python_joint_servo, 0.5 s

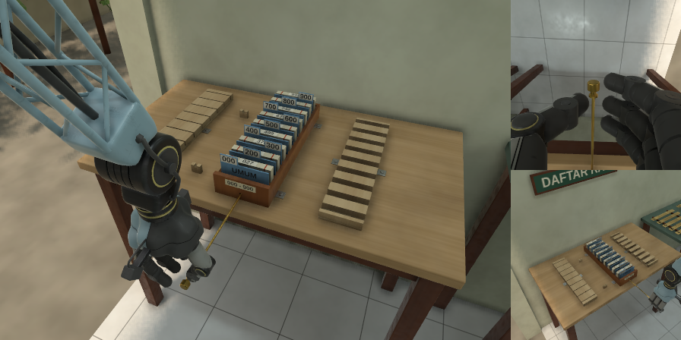R joints 31 33 18 126 -24 20 -91, 581 -132 55, 9 1 -100, -13 99 0, 16, tips 0 -21 176, 30 18 178, 0 18 178, -30 18 178. Torso joints 496. Base. Camera 331 -456 613, 65 41 -64, 52 -85 -2
arm.servo_j([0.539, 0.572, 0.320, 2.197, -0.421, 0.342, -1.580])
arm.gripper.move(0.016)
arm.move_thumb(0.000, -0.021, 0.176)
arm.move_index(0.030, 0.018, 0.178)
arm.move_middle(0.000, 0.018, 0.178)
arm.move_ring(-0.030, 0.018, 0.178)
torso.move(0.496)
base.move(0.000, 0.000, 0.000)

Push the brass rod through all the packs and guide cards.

arm.servo_j([0.583, 0.523, 0.309, 2.310, -0.441, 0.356, -1.606])
